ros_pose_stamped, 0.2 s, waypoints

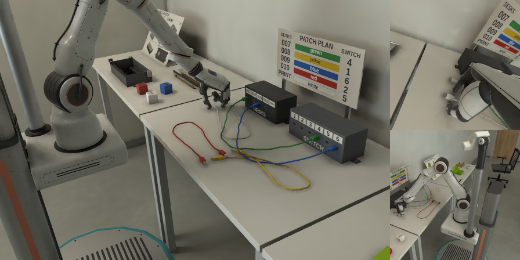R 654 143 21, 6 14 -99, 91 -41 0, 22, tips 21 36 176, 21 97 178, 9 62 106, -14 57 94, -30 55 85. Base. Camera -31 -1128 663, 36 81 -47, 89 -44 -7
pose: {position: {x: 0.6545, y: 0.1429, z: 0.0209}, orientation: {x: -0.837, y: -0.542, z: -0.063, w: 0.041}}
gripper: {position: 0.0221}
thumb: {thumb_x: 0.0210, thumb_y: 0.0360, thumb_z: 0.1762}
index: {index_x: 0.0214, index_y: 0.0967, index_z: 0.1777}
middle: {middle_x: 0.0090, middle_y: 0.0622, middle_z: 0.1055}
ring: {ring_x: -0.0138, ring_y: 0.0566, ring_z: 0.0936}
little: {little_x: -0.0302, little_y: 0.0553, little_z: 0.0846}
base: {forward: 0.0000, left: 0.0000, turn_left: 0.000}

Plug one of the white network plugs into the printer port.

pose: {position: {x: 0.6546, y: 0.1429, z: 0.0208}, orientation: {x: -0.837, y: -0.542, z: -0.063, w: 0.041}}
gripper: {position: 0.0212}
thumb: {thumb_x: 0.0216, thumb_y: 0.0385, thumb_z: 0.1769}
index: {index_x: 0.0213, index_y: 0.0947, index_z: 0.1777}
middle: {middle_x: 0.0088, middle_y: 0.0622, middle_z: 0.1051}
ring: {ring_x: -0.0138, ring_y: 0.0566, ring_z: 0.0935}
little: {little_x: -0.0298, little_y: 0.0553, little_z: 0.0846}
